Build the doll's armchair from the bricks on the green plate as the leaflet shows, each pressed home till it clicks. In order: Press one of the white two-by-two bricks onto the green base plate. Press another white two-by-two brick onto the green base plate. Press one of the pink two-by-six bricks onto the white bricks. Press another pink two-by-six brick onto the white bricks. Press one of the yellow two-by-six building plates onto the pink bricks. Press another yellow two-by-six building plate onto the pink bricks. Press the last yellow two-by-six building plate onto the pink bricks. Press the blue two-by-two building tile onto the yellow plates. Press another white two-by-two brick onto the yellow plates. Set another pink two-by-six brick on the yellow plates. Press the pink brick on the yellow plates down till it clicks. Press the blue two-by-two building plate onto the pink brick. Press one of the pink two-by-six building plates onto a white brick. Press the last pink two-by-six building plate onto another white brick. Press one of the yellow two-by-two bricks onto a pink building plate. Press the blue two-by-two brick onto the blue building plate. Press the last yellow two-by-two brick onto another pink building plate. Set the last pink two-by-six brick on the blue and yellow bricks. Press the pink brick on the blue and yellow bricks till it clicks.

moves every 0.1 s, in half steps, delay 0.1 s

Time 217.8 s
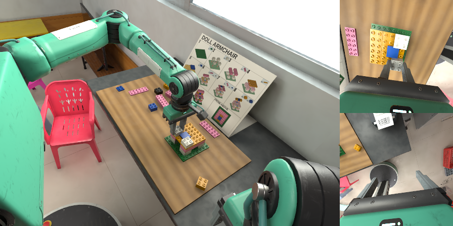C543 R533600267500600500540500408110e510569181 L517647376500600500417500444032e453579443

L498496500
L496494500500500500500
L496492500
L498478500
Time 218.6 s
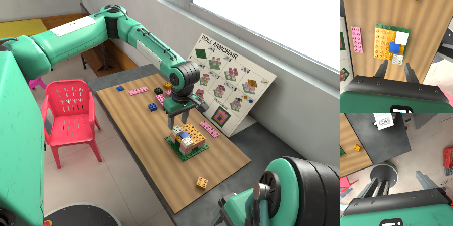C543 R534600267500600500540500408110e510568181 L516639379500600501417500445048e451575444

L476508584
L475522592500504500500
L475524592500504500500e437514537
L473524590500504500500e436508533
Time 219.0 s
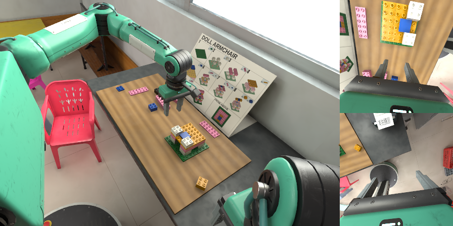C543 R533600268500600500540500408110e510568181 L511641397500600500415500447048e439576452

L473522590500504500500
L475522590500504500500
L475524590500504500500
L476522582500504500500
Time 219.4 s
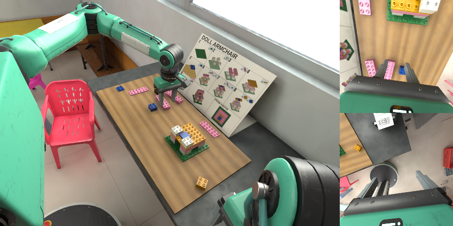C543 R533600267500600500540500408110e510569181 L506646417500600500414500450048e425579458

L480520572502504500500
L486522551502504500500e475508508
L490526531500504500500e490504503
L495516514
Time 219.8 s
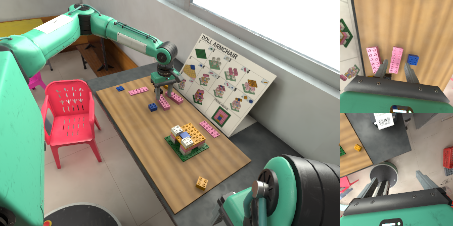C543 R533599268500600500540500408110e510568181 L502651430500600500412500453048e416582462

L496504504
hold
hold
hold
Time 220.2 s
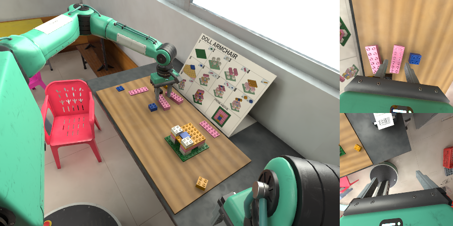C543 R533600268500600500540500408110e510568181 L502653432500600500412500453048e415582462

hold
L500498498
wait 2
L498500498
hold
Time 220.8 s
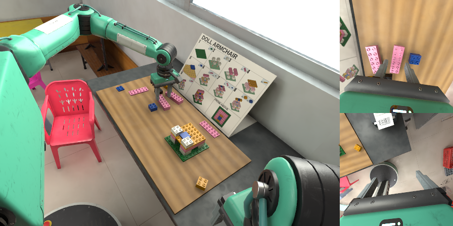C543 R533600268500600500540500408110e510568181 L502653431500600500412500453048e415582462

hold
L498512498
L498526498
L500528500
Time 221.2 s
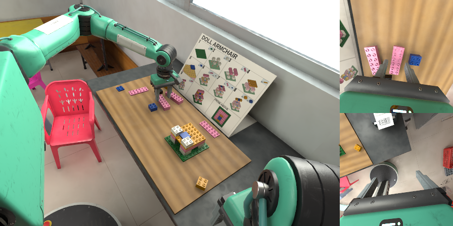C543 R533600267500600500540500408110e510568181 L502655431500600500412500453048e416582462

L500522500
L498514498
L498508500
L498502500
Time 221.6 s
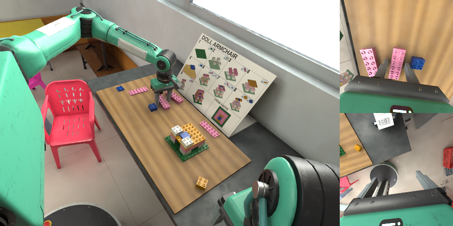C543 R533600268500600500540500408110e510568181 L502660431500600500412500453048e416585462

hold
L498498500500500500460
L498498500500500500460
L498498498500500500460
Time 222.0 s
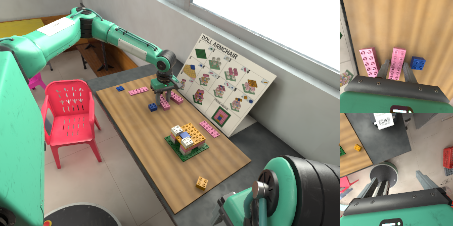C543 R533600268500600500540500408110e510568181 L502660431500600500412500453031e416585462

hold
L498496500
L498482500
L500464498
L503448492
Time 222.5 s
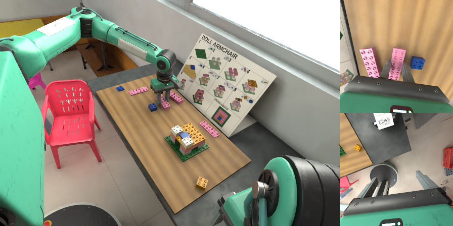C543 R533600268500600500540500408110e510568181 L502659431500600500412500453031e416584462

L509442481500498500500
L523450456500496500500e535480489
L539462433500496500500e563480479
L546470422502496500500e574480472
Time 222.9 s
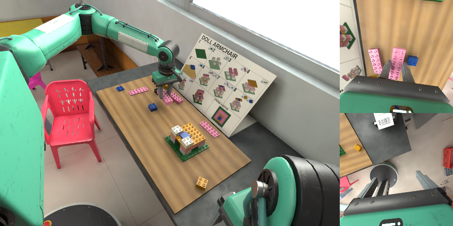C543 R533600268500600500540500408110e510568181 L505648427500600500412500452031e419580461

L548472420500496500500
L546472418500496498500
L546470420500496498500
L546472420
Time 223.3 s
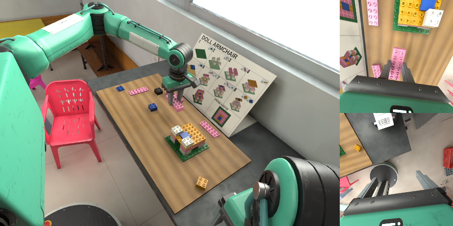C543 R534600267500600500540500408110e510569181 L515642409500600500414500449031e435577454

L546476420498496500500e574484452
L548482420
L548486420500496498500
L539496429
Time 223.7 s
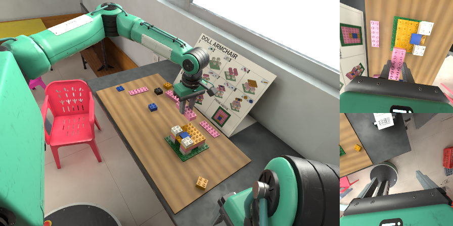C543 R533600267500600500540500408110e510568181 L526637392500600500415500447031e450574444

L532504443500496500500
L519514464500496500500
L511518481500496498500
L502512494
